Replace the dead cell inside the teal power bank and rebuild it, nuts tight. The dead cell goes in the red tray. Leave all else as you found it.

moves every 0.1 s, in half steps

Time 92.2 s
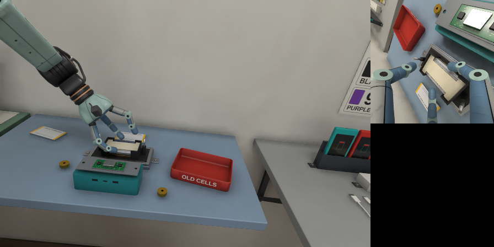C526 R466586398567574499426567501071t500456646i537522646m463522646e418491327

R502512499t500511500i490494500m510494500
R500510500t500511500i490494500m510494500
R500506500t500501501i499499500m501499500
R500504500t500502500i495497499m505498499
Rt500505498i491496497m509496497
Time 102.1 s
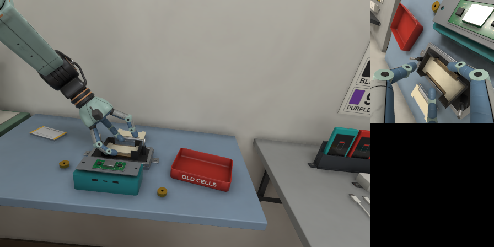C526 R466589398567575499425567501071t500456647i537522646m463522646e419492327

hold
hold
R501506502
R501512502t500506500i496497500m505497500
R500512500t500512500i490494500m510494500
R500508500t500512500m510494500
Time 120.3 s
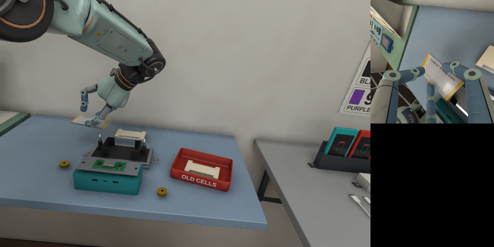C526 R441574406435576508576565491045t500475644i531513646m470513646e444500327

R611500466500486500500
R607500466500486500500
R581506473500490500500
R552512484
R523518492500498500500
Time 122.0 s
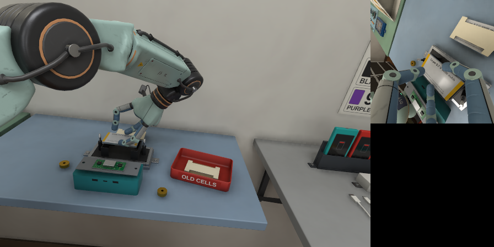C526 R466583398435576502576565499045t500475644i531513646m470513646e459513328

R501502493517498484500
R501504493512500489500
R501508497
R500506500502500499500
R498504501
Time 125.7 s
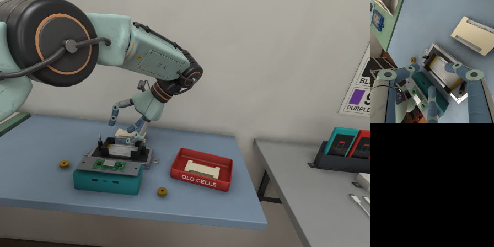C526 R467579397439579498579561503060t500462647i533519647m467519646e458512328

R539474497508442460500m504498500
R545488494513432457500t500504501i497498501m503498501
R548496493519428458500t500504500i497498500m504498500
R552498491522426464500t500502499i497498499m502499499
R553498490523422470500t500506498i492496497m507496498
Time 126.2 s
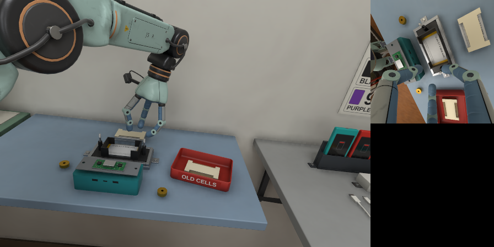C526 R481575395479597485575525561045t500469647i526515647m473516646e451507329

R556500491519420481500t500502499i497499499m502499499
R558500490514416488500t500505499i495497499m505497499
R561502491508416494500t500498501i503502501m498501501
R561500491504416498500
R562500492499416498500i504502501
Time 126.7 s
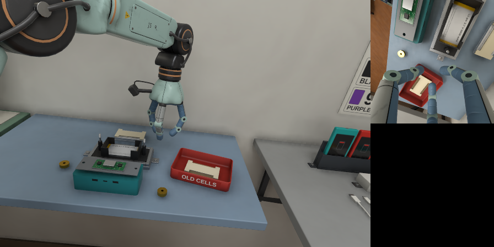C526 R496575393498599489519511598038t500472646i522513645m476514646e453503326

R562500492495416498500
R559502491486418496500
R557502492479420491500
R554502494472422481500
R549504494468424474500
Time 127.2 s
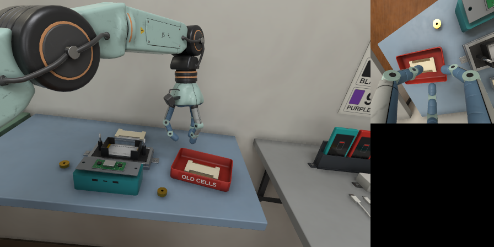C526 R514575390517596479442527577043t500470646i525514646m475515646e457514329

R546504494468428465500
R544510493471432459500
R543532491478436458500
R534556491484444461500
R518562495491464475500
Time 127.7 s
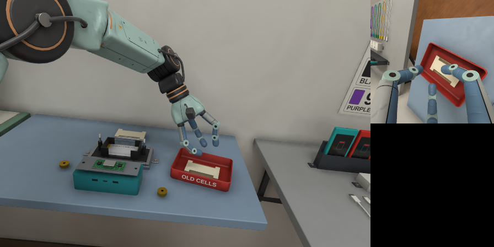C526 R527581388561577480427564524043t500470646i525514646m475515646e449505328

R502556499
R500542500
R500528500
R499518498
R499514498
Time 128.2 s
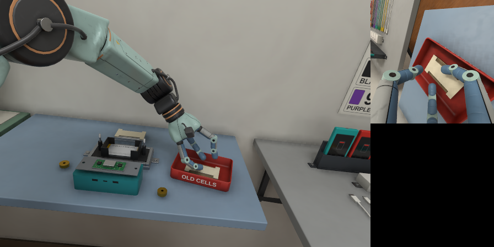C526 R528591388565574483428567518043t500470646i525514646m475515646e449507330

R500510500
R500508500
hold
hold
hold
R500502500
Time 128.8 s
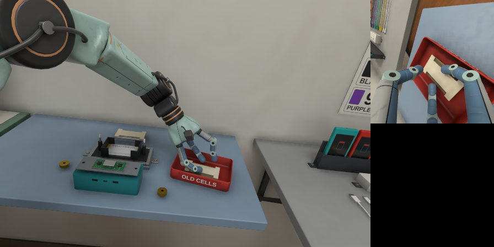C526 R528592388565574483428567519043t500470646i525514646m475515646e449508330

R500506500
R500510500
R498512501
R498512501
R500510500t500510500i492495500m508495500
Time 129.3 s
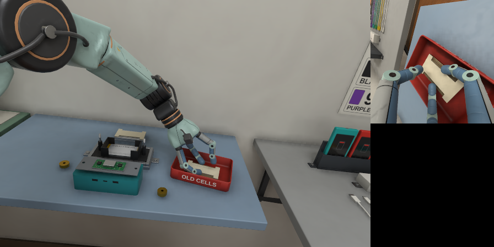C526 R528595388565574484428567519042t500470646i525514646m475514646e449509331

R500506500t500502499i497499499m503499499
R502506499t500506498i493497498m507497498
R502506499t500506498i491496497m509496497
hold
R500500500
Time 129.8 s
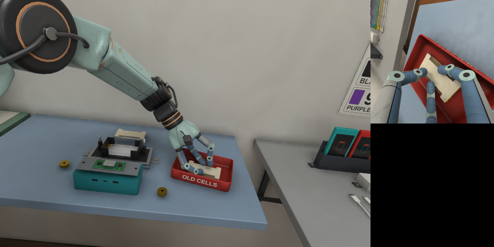C526 R528596388565574484428567519027t500481644i521508646m478508646e450509331

hold
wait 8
R498498501499498503500
R496496502501498506500
R496492502
R500490500
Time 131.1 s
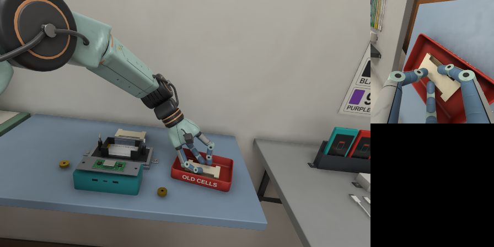C526 R527595388563576484426565518027t500482644i521508646m478509646e450508330

R500486500
R500482500
R500478500
R500472500
R498456501
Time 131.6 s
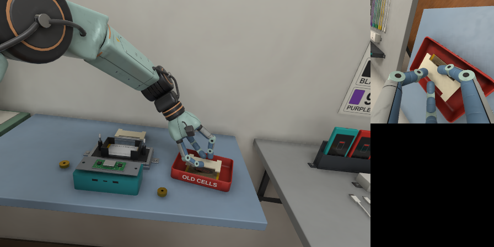C526 R527589388563576484426565518027t500482644i521508646m478509646e449506329

R491442500
R462440504500496500500
R429450511500492500500
R404470515500490500500
R393490516498490501500
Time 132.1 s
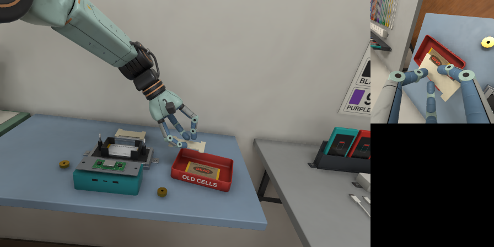C526 R511576391564576489425565514027t500482644i521508646m478509646e440495325

R393498516498490501500
R393498516500488500500
R392498514500488500500
R392500514500490500500
R391500517499490503500
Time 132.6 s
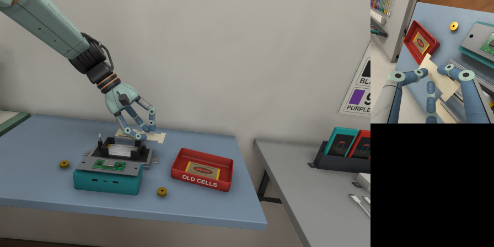C526 R481576395565576495425565506027t500482644i521508646m478509646e426488323

R397502516499490503500
R421504513500492500500
R449510507500494500500
R477520503
R492526502
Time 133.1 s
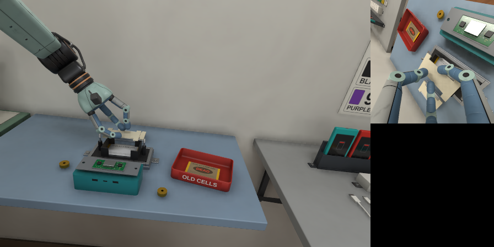C526 R466578398565576499424565501027t500482644i521508646m478509646e419487323

R500526500
R500520500
R500516500
R500512500
R502508499
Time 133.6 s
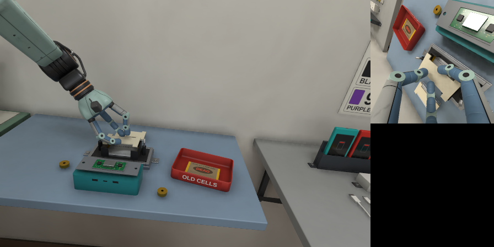C526 R465584398565576499424565501027t500482644i521508646m478509646e419490325

R502504499
R500502500
hold
hold
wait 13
R500498500490500507500
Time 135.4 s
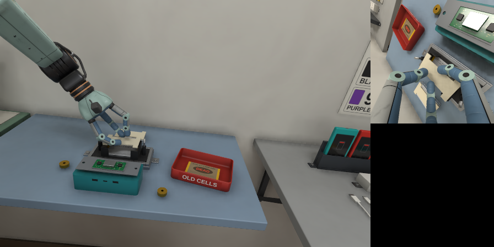C526 R465584398564576498424564501027t500482644i521508646m478509646e419490326

R501498502482500514500
R501504502488500511500
R500508500
R500506500498500501500
R503504501499500498500
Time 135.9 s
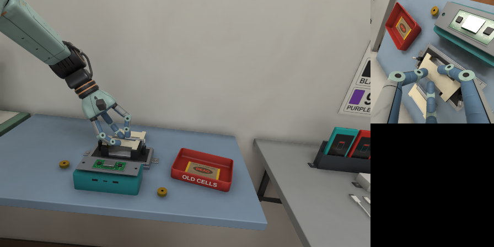C526 R465585398559580492420559496027t500482644i521508646m478509646e420492327

R503506501499500494500
R497506499500500491500
R498504501501500493500
R499502503503500496500
R500502500511500499500
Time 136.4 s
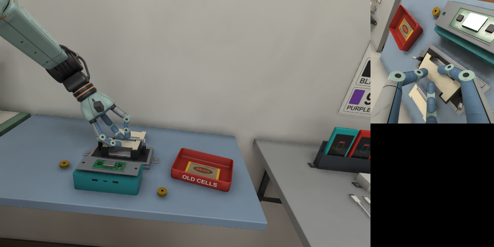C526 R465586398564577493423564497027t500482644i521509646m479509646e419494328

R501504497516500501500
R500504496512500501500
R499504498
R500508500
R500514500
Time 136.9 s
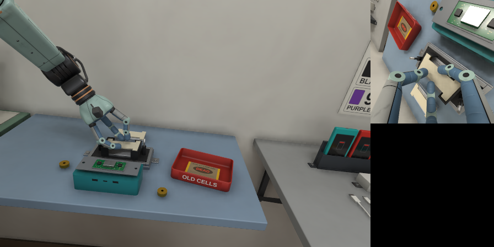C526 R465588398564577498423564501027t500482644i521509646m478509646e419491327

R499514498
R500514500
R500514500
R500512500
Rt500497500i495501498m505501498
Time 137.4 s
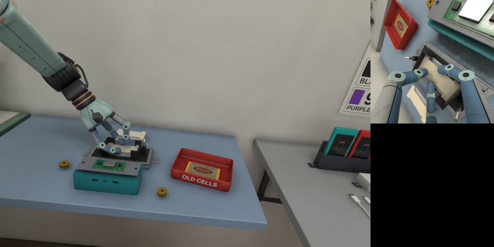C526 R465591398563577498423564501027t500482644i521509646m478509646e419493328

Rt500492502i500504500m500504500
R500498500t500490502i504506500m496506500
R500496500t500492502i504506501m496506501
Ri505505501m496505501
Ri502502501m498502501
Rt500499500
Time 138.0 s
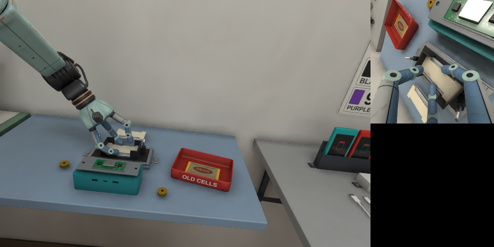C526 R465591398563577498423564501043t500471647i526515647m475515647e419493328

Rm499500500
hold
R500498500
R500494500
R500488500
R500482500
R500476500
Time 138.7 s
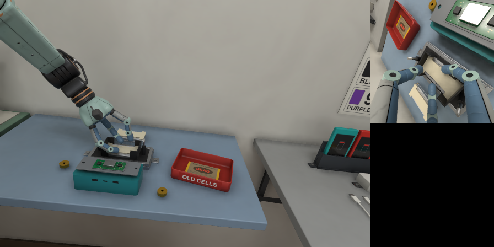C526 R465588398564577498423564501044t500471647i526515647m474515646e419491327

R500470504t500494500i505503500m495503500
R501466520t500485500i512507500m488507500
R502464542501500497500
R503476578500500496500
R502494606500498496500
